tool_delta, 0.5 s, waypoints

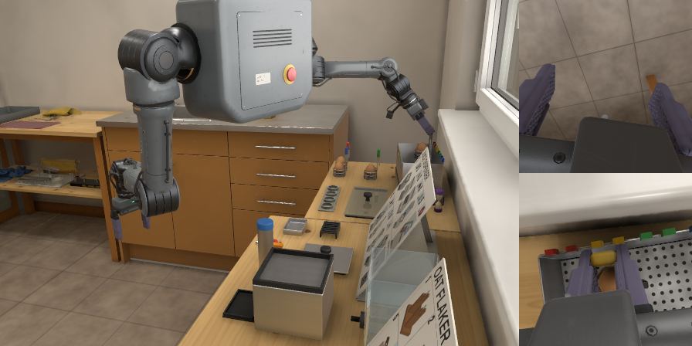R 628 398 1650, 58 80 -13, -23 0 -97, 21. L -443 625 1342, 0 100 0, 68 0 74, 94. Base. Camera 613, -1 31 95, 100 4 0

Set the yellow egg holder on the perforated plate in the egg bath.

R517499516500500501492 L500501500 B500500500
